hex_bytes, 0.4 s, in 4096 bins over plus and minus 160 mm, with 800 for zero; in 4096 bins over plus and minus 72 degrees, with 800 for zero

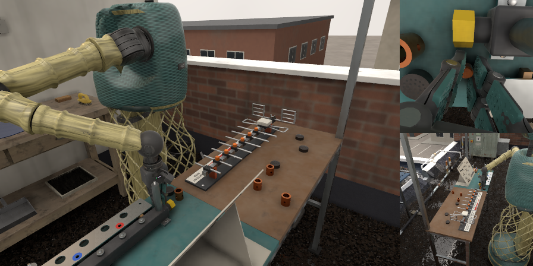R -179 593 682, 0 100 0, -81 0 -58, 14. Base. Camera 616, -2 44 90, 100 5 0

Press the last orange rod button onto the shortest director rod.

816762611800800800EE9800800800
